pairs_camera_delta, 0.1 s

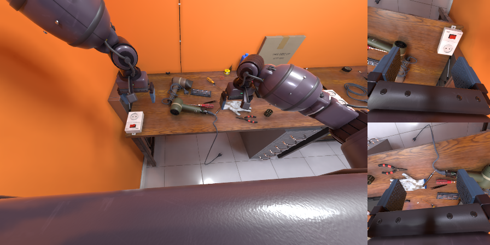R 226 -86 560, 0 57 82, -100 5 -4, 94. L -174 -97 489, 0 57 82, -100 5 -4, 94. Camera 652, 0 -57 -82

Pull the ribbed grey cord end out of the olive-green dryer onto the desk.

noop
